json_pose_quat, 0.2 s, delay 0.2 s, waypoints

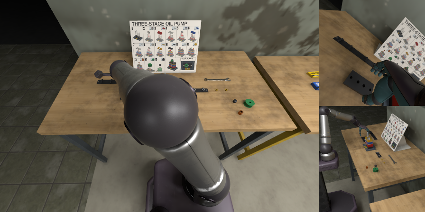R 496 326 76, 0 1 -100, 100 5 0, 71, tips 15 4 125, 21 90 126, 4 90 125, -12 90 122, -28 92 108. Camera 14 157 594, 57 1 -82, 2 -100 0
{"arm": {"position": [0.496, 0.326, 0.076], "rotation": [0.004, -0.691, -0.723, -0.001], "gripper": 0.071, "thumb": [0.015, 0.004, 0.125], "index": [0.021, 0.090, 0.126], "middle": [0.004, 0.090, 0.125], "ring": [-0.012, 0.090, 0.122], "little": [-0.028, 0.092, 0.108]}}

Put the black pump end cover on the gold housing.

{"arm": {"position": [0.497, 0.327, 0.066], "rotation": [0.005, -0.691, -0.723, -0.003], "little": [-0.028, 0.091, 0.109]}}
